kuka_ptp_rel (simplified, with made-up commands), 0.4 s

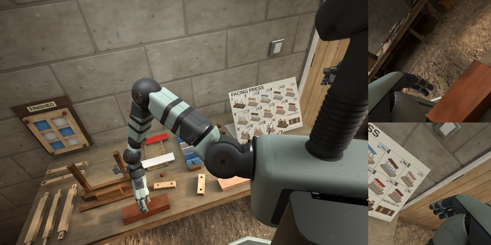R joints 146 28 39 96 47 -12 -25, 578 -207 327, 1 0 -100, 100 0 1, 81, tips 13 -10 103, 18 89 104, 3 90 105, -11 90 102. L joints 149 49 -63 110 20 -41 125, 50 534 81, 1 -1 -100, 87 50 0, 64, tips 12 -1 105, 20 -78 105, 5 -77 106, -9 -34 55. Torso joints 749. Base. Camera -283 197 779, 75 25 -61, 23 -97 -12

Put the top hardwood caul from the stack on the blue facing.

R: PTP_REL {A1 0.00, A2 0.08, A3 -0.04, A4 0.01, A5 -0.03, A6 0.01, A7 -0.05}
L: PTP_REL {A1 -3.25, A2 5.37, A3 3.99, A4 -2.84, A5 0.67, A6 2.81, A7 0.88}
L: GRIP(63.8)
